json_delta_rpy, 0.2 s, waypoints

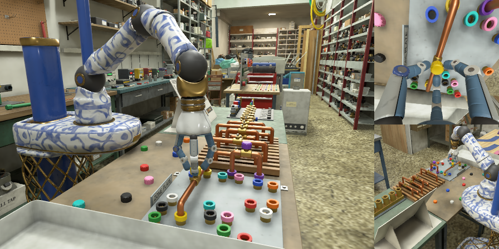R 558 -259 69, 4 -1 -100, 97 -25 4, 31, tips 0 -23 147, 21 13 147, -20 12 147. Base. Camera 734 -857 338, -30 92 -24, 95 31 -1

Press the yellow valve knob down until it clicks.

{"arm": {"position": {"x": -0.7, "y": 0.6, "z": 13.8}, "grip": 0.16, "thumb": {"thumb_x": 0.0, "thumb_y": 6.0, "thumb_z": 0.0}, "index": {"index_x": -4.0, "index_y": -3.0, "index_z": 0.0}, "middle": {"middle_x": 4.0, "middle_y": -2.0, "middle_z": 0.0}}, "base": {"forward": -0.1, "left": 0.0, "turn_left": 0.0}}
